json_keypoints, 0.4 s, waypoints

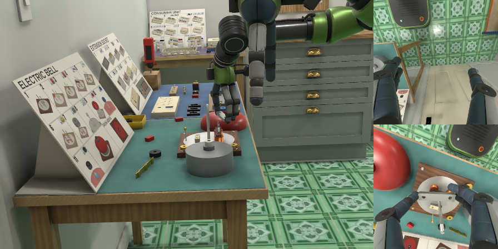R 453 -275 906, 0 1 -100, -41 91 1, 62, tips 0 -41 145, 12 31 146, -12 44 147. L 411 290 1114, 0 0 -100, 17 98 0, 126, tips 0 75 145, 12 -74 147, -12 -74 147. Base. Camera 479 930 1255, 6 -95 -30, -100 -5 -6
{"right": {"points": [452.7, -277.1, 1026.1, 469.2, -312.7, 905.6, 435.9, -237.9, 906.7], "thumb": [0.0, -41.2, 145.2], "index": [11.5, 31.4, 145.7], "middle": [-11.5, 44.2, 146.8]}, "left": {"points": [410.8, 289.2, 1234.4, 423.7, 361.6, 1114.7, 398.3, 217.7, 1114.1], "thumb": [0.0, 75.2, 145.4], "index": [11.5, -74.1, 146.5], "middle": [-11.5, -74.1, 146.5]}, "base": [0.0, 0.0, 0.000]}

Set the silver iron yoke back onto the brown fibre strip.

{"right": {"points": [463.9, -253.7, 1029.2, 468.3, -284.9, 908.6, 458.7, -217.9, 909.9], "thumb": [0.0, -37.0, 145.2], "index": [11.5, 33.6, 145.8], "middle": [-11.5, 35.4, 145.8]}, "left": {"points": [410.9, 289.3, 1234.3, 423.7, 361.8, 1114.7, 398.3, 217.9, 1114.0]}, "base": [0.0, 0.1, 0.000]}
